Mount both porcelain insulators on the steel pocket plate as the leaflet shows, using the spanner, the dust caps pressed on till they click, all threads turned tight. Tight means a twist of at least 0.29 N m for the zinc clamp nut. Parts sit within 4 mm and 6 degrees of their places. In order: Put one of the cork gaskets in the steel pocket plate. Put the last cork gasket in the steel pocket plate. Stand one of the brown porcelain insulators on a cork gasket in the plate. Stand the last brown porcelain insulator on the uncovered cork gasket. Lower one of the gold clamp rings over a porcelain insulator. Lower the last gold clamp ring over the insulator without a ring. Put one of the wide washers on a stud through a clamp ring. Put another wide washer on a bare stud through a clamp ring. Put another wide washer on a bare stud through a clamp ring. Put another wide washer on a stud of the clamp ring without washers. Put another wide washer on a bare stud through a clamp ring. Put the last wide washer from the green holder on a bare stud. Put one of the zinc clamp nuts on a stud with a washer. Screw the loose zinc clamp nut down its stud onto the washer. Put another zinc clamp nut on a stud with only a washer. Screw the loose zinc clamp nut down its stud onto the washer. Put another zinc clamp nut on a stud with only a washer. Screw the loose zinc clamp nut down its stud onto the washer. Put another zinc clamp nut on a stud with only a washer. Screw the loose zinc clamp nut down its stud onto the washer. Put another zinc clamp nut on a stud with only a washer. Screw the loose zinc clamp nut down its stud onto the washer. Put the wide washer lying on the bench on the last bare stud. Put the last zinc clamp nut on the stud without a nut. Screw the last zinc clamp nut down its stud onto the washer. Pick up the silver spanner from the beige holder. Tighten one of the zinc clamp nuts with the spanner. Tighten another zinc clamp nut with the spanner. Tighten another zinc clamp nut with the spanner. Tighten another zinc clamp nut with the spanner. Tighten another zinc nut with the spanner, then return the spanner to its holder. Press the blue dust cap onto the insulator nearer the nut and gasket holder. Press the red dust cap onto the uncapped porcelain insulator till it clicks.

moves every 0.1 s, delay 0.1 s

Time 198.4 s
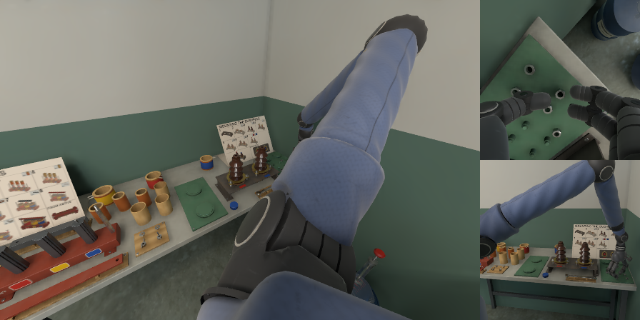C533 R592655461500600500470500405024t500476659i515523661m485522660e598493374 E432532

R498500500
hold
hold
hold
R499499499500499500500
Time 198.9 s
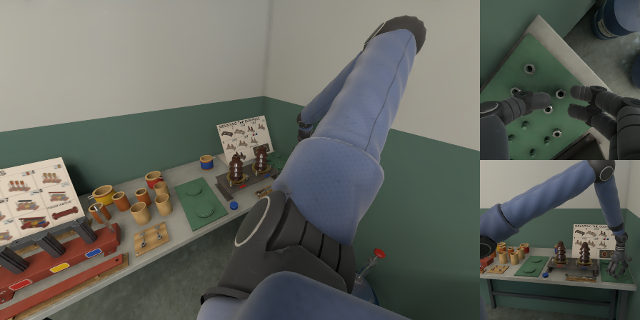C533 R591656461500600500470500405024t500476659i515523661m485522660e598493374 E432532

R498501499500494500500
R498503499500490500500
R498504498500492500500
R499504499
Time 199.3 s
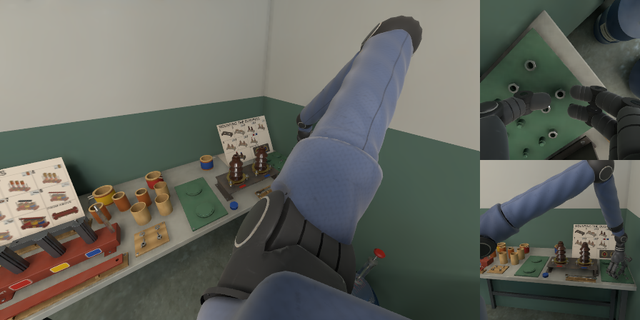C533 R591658461500600499480499402024t500476659i515523661m485522660e597494376 E432532

R499504499501498500500
R499504499
R499504499500498500500
R499504499
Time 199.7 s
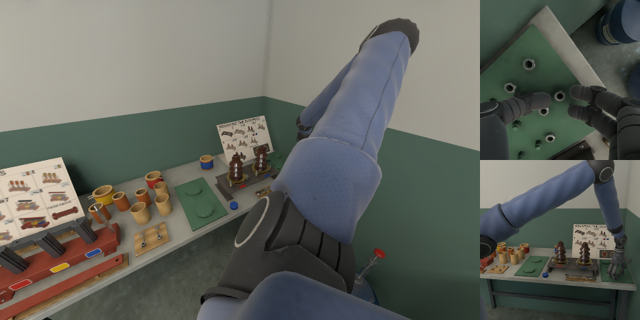C533 R591660461500600500483500401024t500476659i515523661m485522660e596495377 E432532

R499504499500499500500
R500504499
R500504499
R500503499
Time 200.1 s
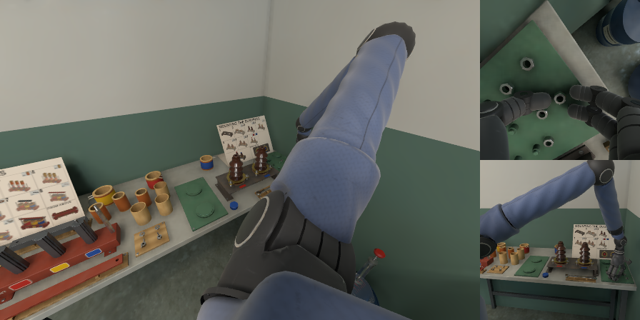C533 R591662461500600500484500401024t500476659i515523660m485522660e596496378 E432532

R500498499
hold
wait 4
Rt500505500i500497500m500497500
R499499499t500507500i500495500m500495500
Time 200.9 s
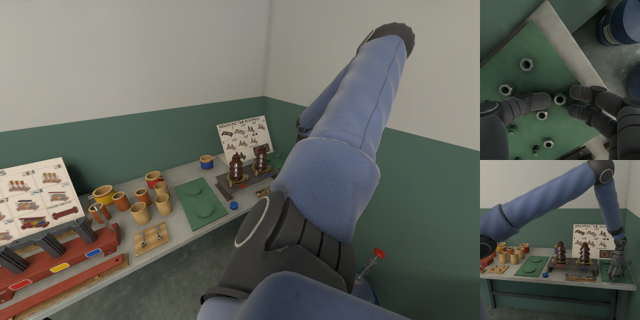C533 R591662461500600500484500401023t500477659i515522660m485522660e596496378 E432532

Ri500495500m500495500
Rt500504500i500495500m500495500
R500500499t500503500i500495500m500495500
Rt500503500i500495500m500495500
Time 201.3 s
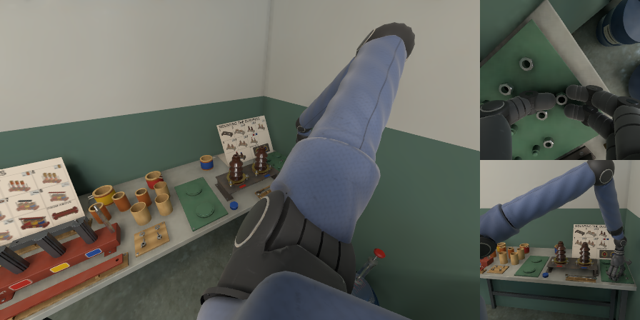C533 R591662461500600500484500401010t500483659i515516660m485515660e596496378 E432532

Rt500503500i500495500m500495500
Rt500504500i500495500m500495500
Rt500499500i500500499m500495500
Rt500500499i500499499m500499499
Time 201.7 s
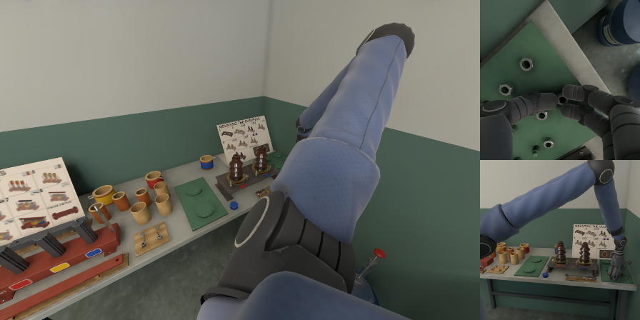C533 R591662461500600500484500401005t500485659i515513660m485511661e596496378 E432532

Rt500502498i500498498m500498498
R499499499t500504498i500497499
hold
R500499499t500503499
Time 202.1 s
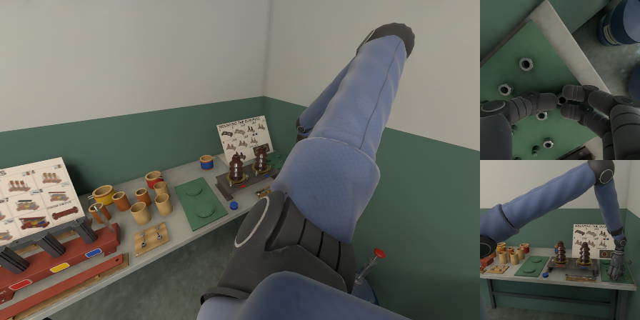C533 R590662461500600500484500401004t500485658i515512660m485511660e596496378 E432532

hold
hold
R499495499
R498490499500499500500
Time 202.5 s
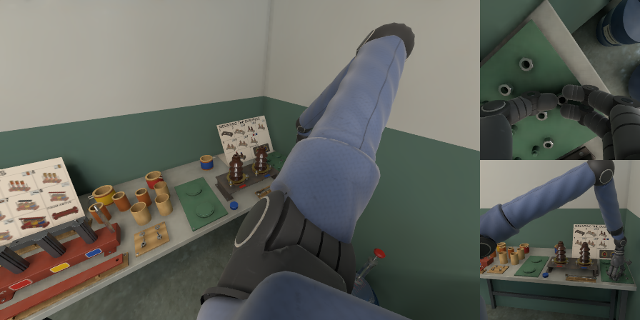C533 R590661460500600500484500401003t500486658i515512660m485511660e596496378 E432532

R491482498500495500500
R480475495500491500500
R465471493500485499500
R454471491500480499500
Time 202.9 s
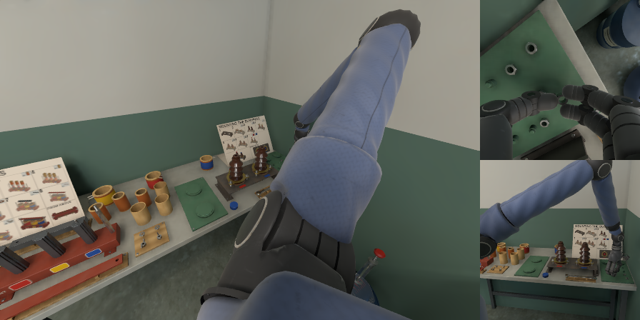C533 R579651458501600500503500400003t500486658i515512660m485511660e592488375 E432532

R449473490500478500500
R448472491500477501500
R449473490499477501500e481485501
R453474490499479500500e482487501
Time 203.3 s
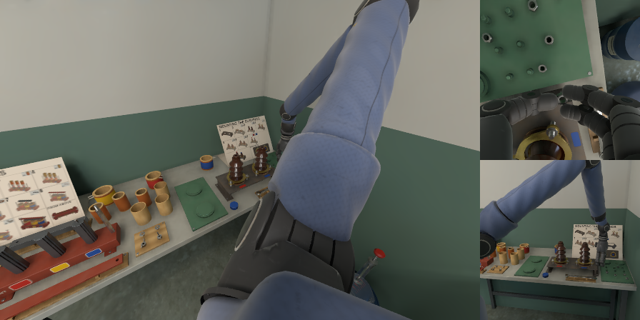C533 R560640455501600500533500406003t500486658i515512660m485511660e583477373 E432532

R464480492500484500500
R476486495500489501500
R488493497
R497497499
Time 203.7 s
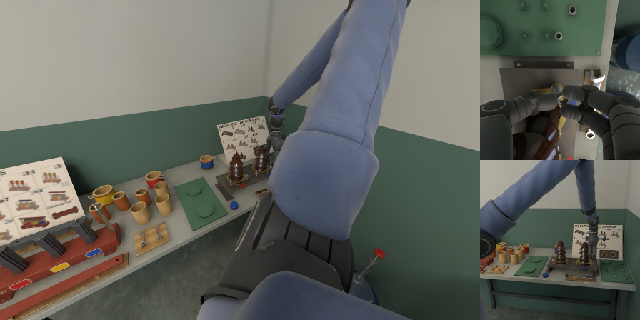C533 R548634453501600500549500413003t500486658i515512660m485511660e579472372 E432532

hold
hold
R500498498500499500500
hold
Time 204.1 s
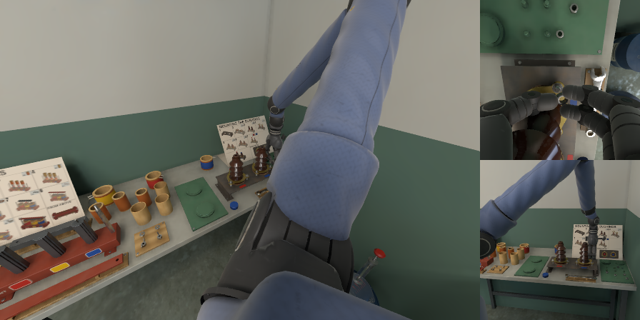C533 R548634452500600500550500413003t500486658i515512660m485511660e579472372 E432532

R500499500
R500502501
R500504500
R500504500
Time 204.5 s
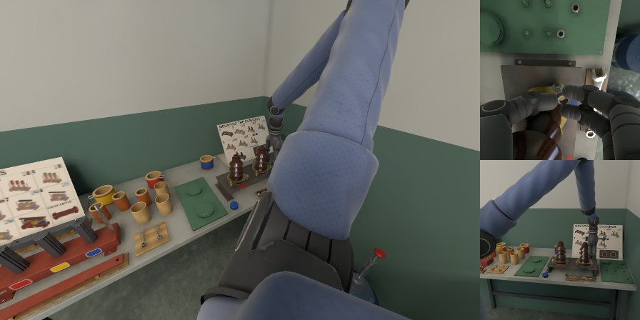C533 R548636453500600500550500413003t500486658i515512660m485511660e578473373 E432532

R499503500
R499504500
R500504500
R500503501
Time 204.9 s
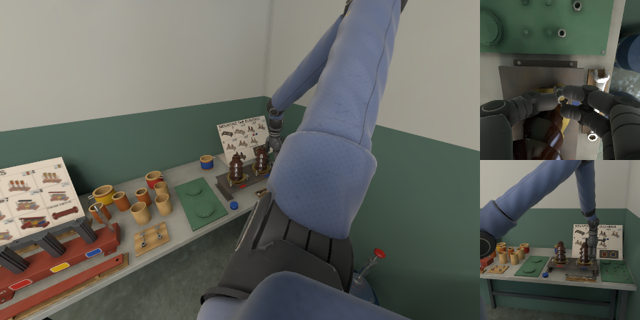C533 R548638454500600500550500413003t500486658i515512660m485511660e578475374 E432532

R500503500
R500504499
R500504499
R500504499
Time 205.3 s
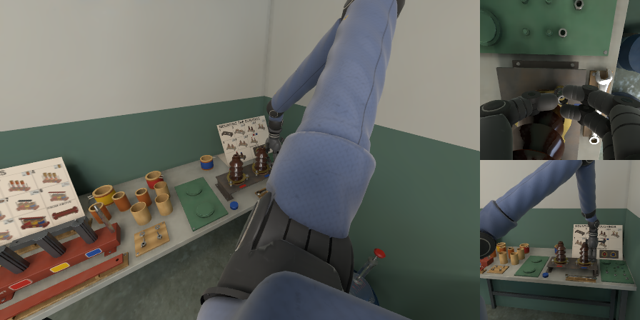C533 R547640454500600500550500413003t500486658i515512660m485511660e578476376 E432532

R500504499
R500504499
R500504499
R500498499m500498499
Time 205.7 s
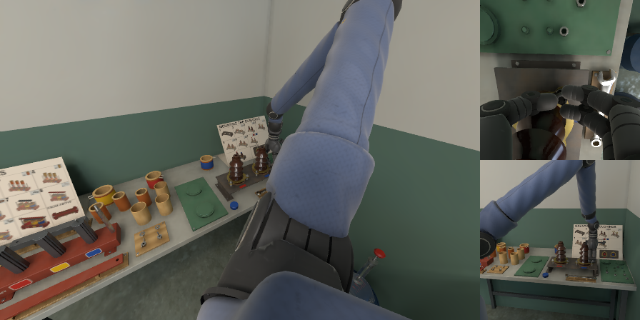C533 R547642454500600500550500413003t500485658i515511659m485511659e578477377 E432532

hold
hold
Rm500497499
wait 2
R501499498500507500500
R501499498500515500500
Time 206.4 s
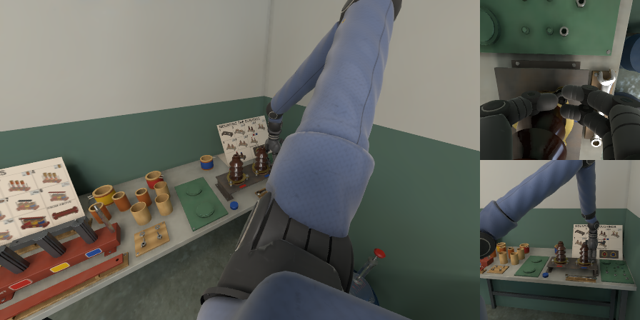C533 R547642454500600500546500411003t500485658i515511660m485511660e579478377 E432532

R501499499500518500500
R502498498500516500500
R501497498501510500500
R501496498
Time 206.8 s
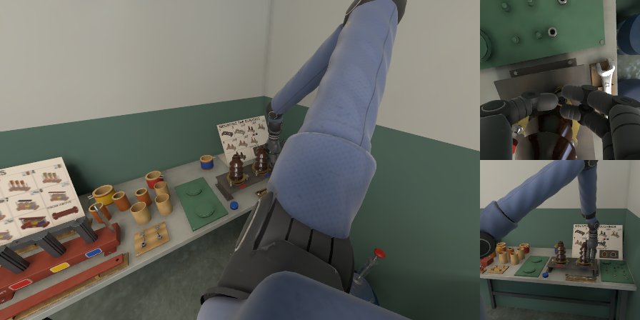C533 R547642454500600500525500403003t500485658i515511660m485511660e582479376 E432532

R501496498500500500500
hold
R501498499
hold
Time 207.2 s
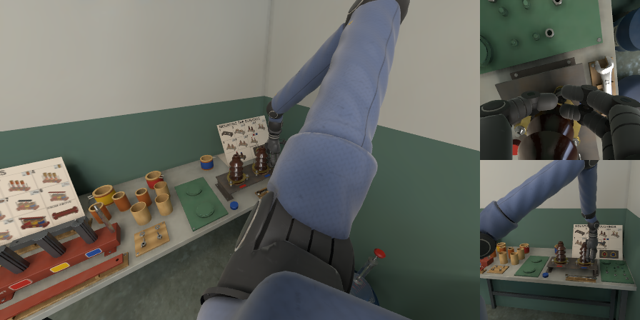C533 R547641454500600500525500403003t500485659i515511659m485511660e582479376 E432532

hold
R501496499
R501495499500499500500
R501494499500495500500
R501494499500490500500
R501495499500487500500t500503499i500498500
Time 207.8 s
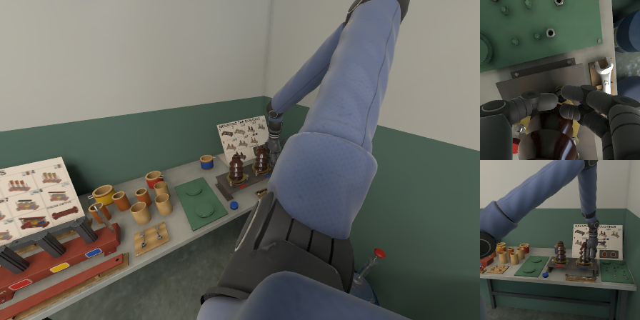C533 R547640454500600500531500405000t500487658i515510659m485509659e581477375 E432532

R500496499500486501500m500499500
R500497499500490501500m500499500
Rt500501500i500499500m500499500
R500499499i500499500m500499500
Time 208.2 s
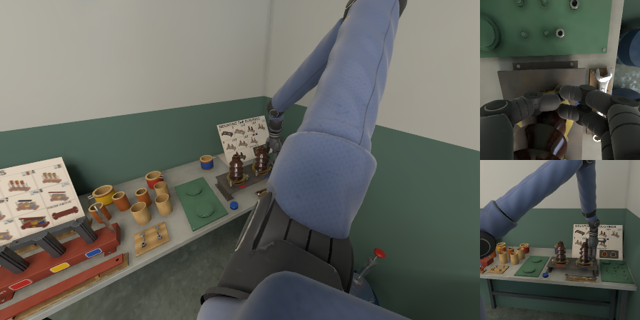C533 R548639454500600500546500411000t500489657i515508659m485508659e579476375 E432532

Rt500501500m500499500
R500499498500498500500t500501500i500499500m500499500
R500501498500496500500i500499500m500499500
R499503499t500501500m500499500
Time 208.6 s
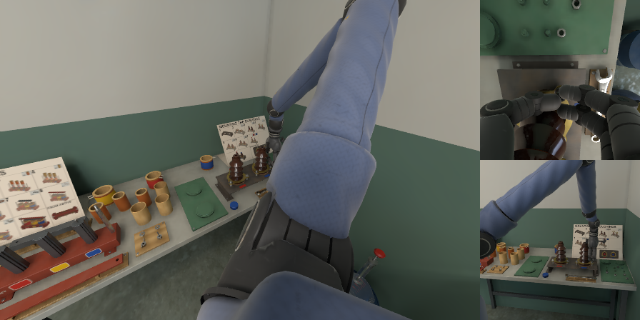C533 R548640454500600500549500413000t500490657i515507659m485507659e579476375 E432532

R500504499i500499500m500499500
R500504499t500501500m500499500
R500503499501500500500i500499500m500499500
R501498498
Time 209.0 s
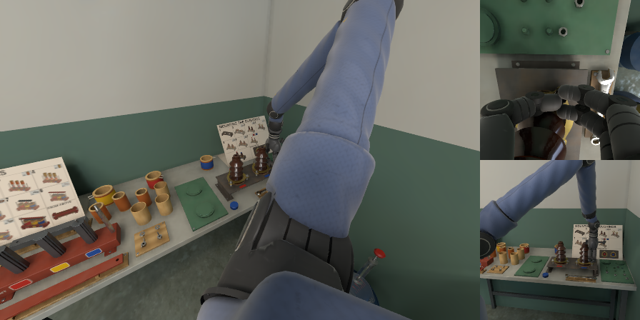C533 R547641454500600500549500413000t500491657i515507659m485506658e579477376 E432532

hold
Rt500501500m500499500
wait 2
Ri500499500
R500499499
R500499500
R499499500t500501500m500499500
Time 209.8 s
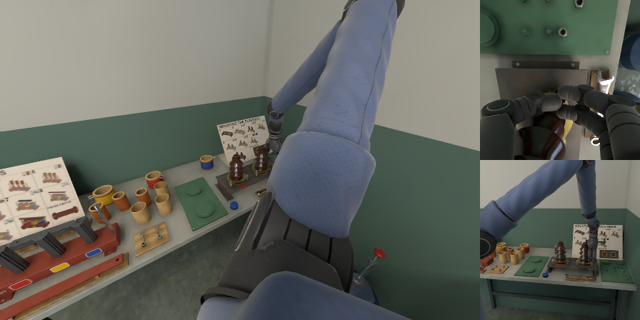C533 R547641454500600500549500413000t500491657i515506659m485506659e579477376 E432532

R499500499
R499500498
R500500497
R501499497m500499500
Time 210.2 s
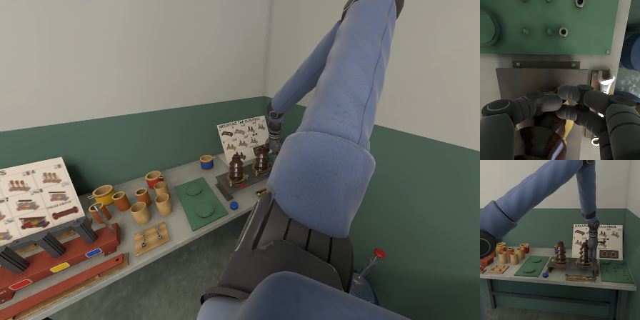C533 R547641454500600500549500413000t500491657i515506659m485505659e579477376 E432532

R501500497
R502500498
R502500499
R501500500
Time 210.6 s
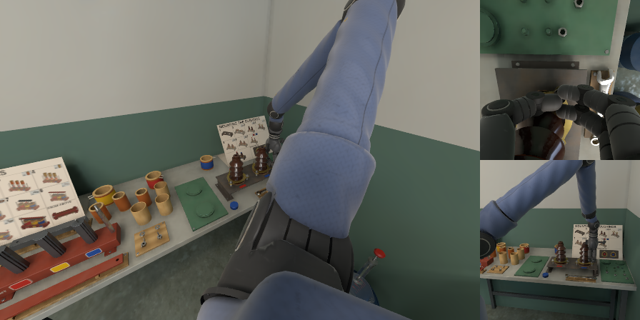C533 R548641454500600500549500413000t500492657i515506659m485505659e579477376 E432532

hold
R500500500
R499500500
hold
R500500498
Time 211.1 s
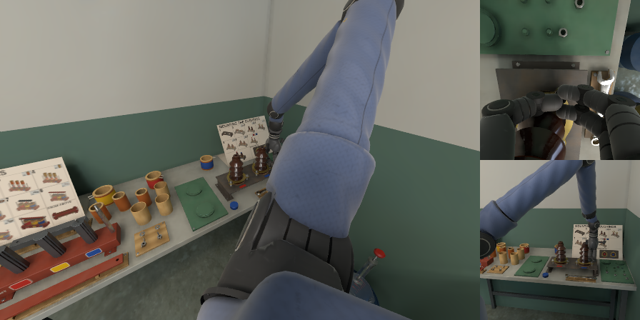C533 R547641454500600500549500413000t500492657i515506659m485505659e579477376 E432532

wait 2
R500500498500501500500
R500500498500507499500
R500500498500514499500
R501500499500517500500
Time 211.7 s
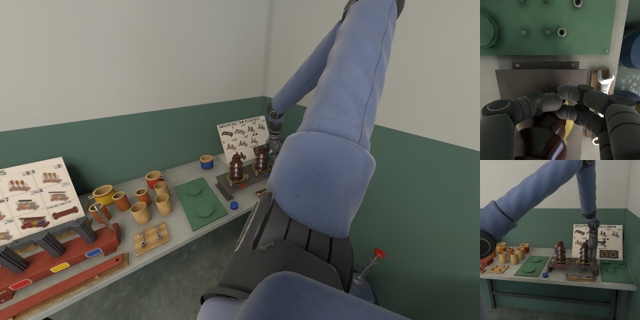C533 R547641454501600500539500408000t500492657i515506659m485505659e580477376 E432532

R501500499500517500500
R501499499500518500500
R501499499500517500500
R501500499500510500500
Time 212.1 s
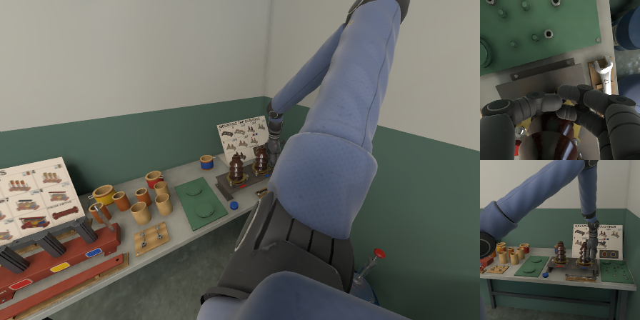C533 R548641454500600500517500401000t500492657i515506659m485505659e583480376 E432532

hold
hold
R500497499
R500495499
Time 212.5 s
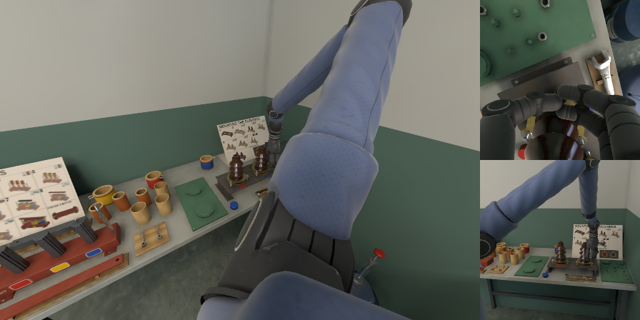C533 R548641454500600500512500401000t500491657i515506659m485505659e584480376 E432532

hold
Ri500499500
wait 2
Rt500502499i500499499
hold
Rt500501500i500500499m500499500
Ri500500501m500499500
Ri500499500m500499500
Ri500499500m500500499
R501498498m500500499
hold
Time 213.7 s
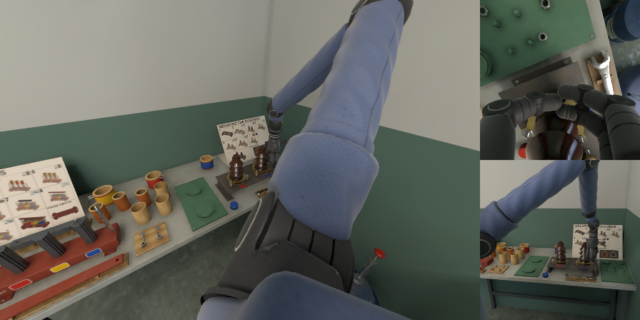C533 R548640454500600500512500401000t500492658i515506660m485506659e584479375 E432532

R501498498m500499500
hold
R500498499m500499500
hold
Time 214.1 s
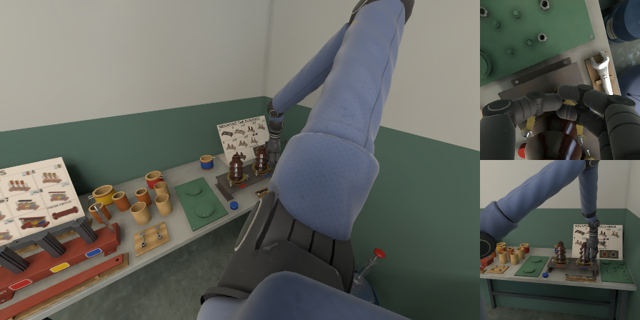C533 R548640454500600500512500401000t500492658i515506660m485506660e584479375 E432532

hold
Rt500499500
Rt500496500i500504500m500504500
Rt500490501i500510500m500511500
Rt500488501i500514501m500514501
hold
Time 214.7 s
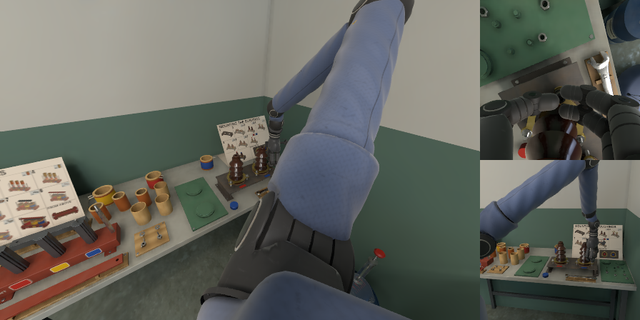C533 R548640454500600500512500401009t500483659i515514660m485514660e584479375 E432532

Ri500506500
hold
Rt500499500
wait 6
R500500499
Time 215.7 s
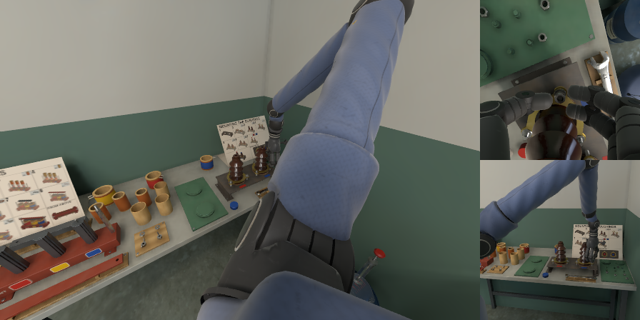C533 R548640454500600500512500401020t500478659i515520660m485520661e584479375 E432532

R500501499
R500502499
R499503498500501500500
R499503498
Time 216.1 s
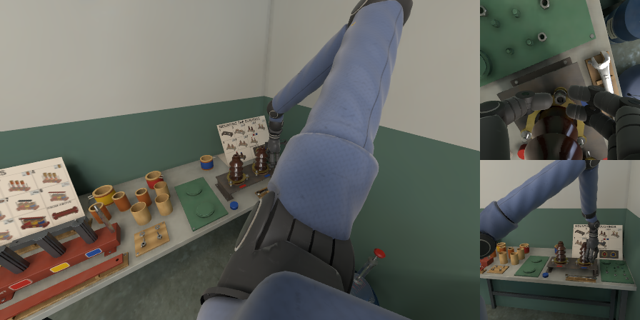C533 R548641454500600500511500401020t500478659i515520660m485520661e584480376 E432532

R499502498
hold
R500499499
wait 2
R496498494499500503500
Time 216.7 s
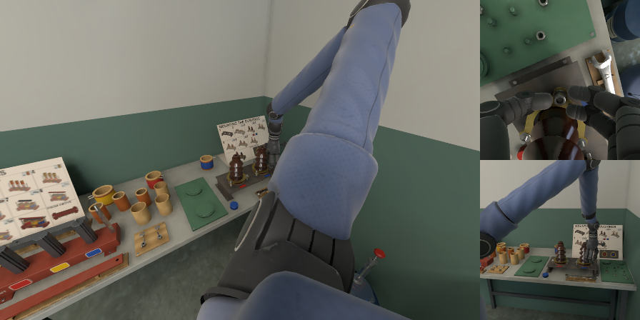C533 R548642454500600500511500401020t500478659i515520660m485520661e584481376 E432532

R492498490499500504500
R499498492500499501500
R508499496500499497500
R513500494500500497500t500503499
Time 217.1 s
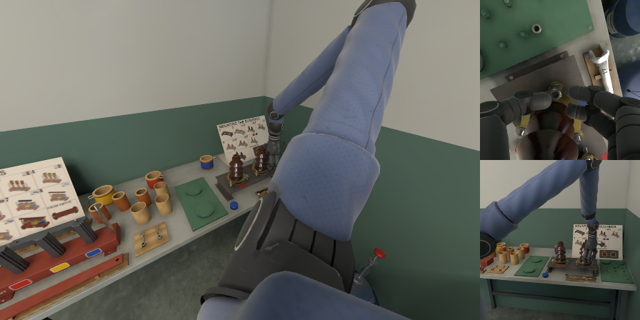C533 R546642452498600499512500401022t500475660i515520660m485520661e584480375 E432532

R515500491
R512500485t500506498
R507500482t500509497
R508500488500500500500t500510496
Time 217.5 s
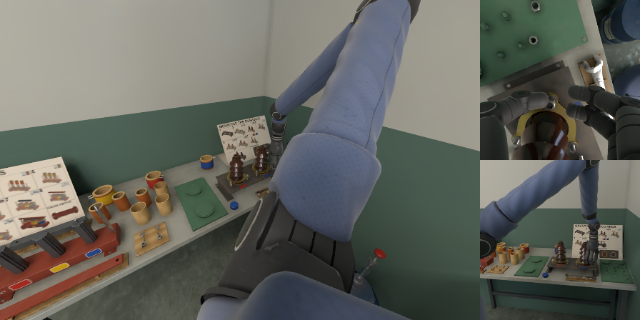C533 R552642448500600500511500401025t500472660i515520660m485520661e586478371 E432532

R511499500t500508497
R512499518t500501500
R508499530t500498501
R502500527t500497501
